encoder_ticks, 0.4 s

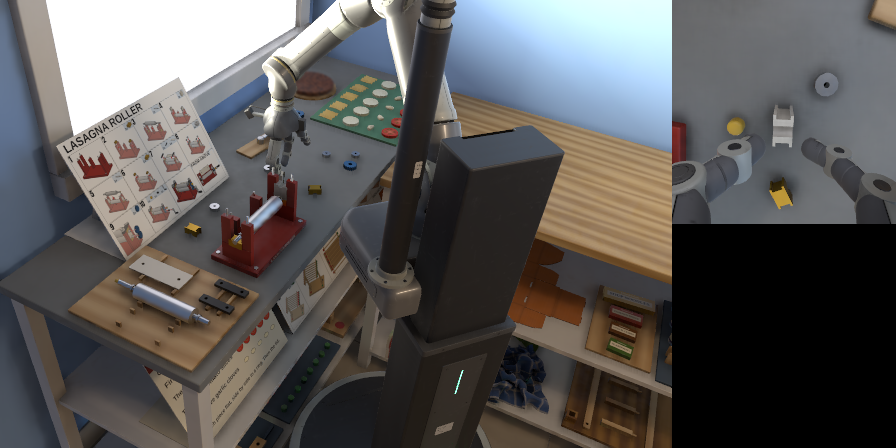R joints 2 34 26 107 -34 51 63, 555 169 927, -1 0 -100, 76 -65 -1, 33, tips 0 -30 176, 30 124 157, 0 27 178, -30 124 157. Torso joints 778. Base. Camera -822 657 1870, 71 -35 -62, -38 -92 8
2069,2434,2340,3270,1665,2624,2759,33,0,-30,176,30,124,157,0,27,178,-30,124,157,778,0,0,2048

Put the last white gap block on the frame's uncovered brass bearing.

2058,2450,2328,3279,1659,2588,2780,33,0,-30,176,30,125,158,0,27,178,-30,124,157,778,0,0,2048
